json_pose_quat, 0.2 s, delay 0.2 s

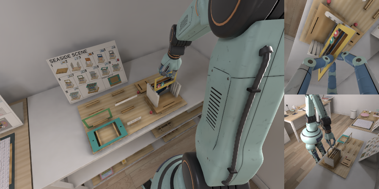R 429 -207 245, 19 -6 -98, 98 2 19, 9, tips 0 -3 145, 14 10 147, -14 10 147. Base. Head -30 52. Camera 34 173 756, 53 -30 -79, -50 -87 0
{"arm": {"position": [0.429, -0.207, 0.245], "rotation": [0.090, 0.697, 0.710, 0.047], "gripper": 0.009, "thumb": [0.000, -0.003, 0.145], "index": [0.014, 0.010, 0.147], "middle": [-0.014, 0.010, 0.147]}, "base": [0.000, 0.000, 0.000], "head": [-0.519, 0.914]}

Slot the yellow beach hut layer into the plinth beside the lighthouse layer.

{"arm": {"position": [0.429, -0.208, 0.233], "rotation": [0.082, 0.698, 0.709, 0.053], "gripper": 0.000, "thumb": [0.000, 0.012, 0.135], "index": [0.009, -0.003, 0.142], "middle": [-0.009, -0.004, 0.142]}, "head": [-0.518, 0.914]}
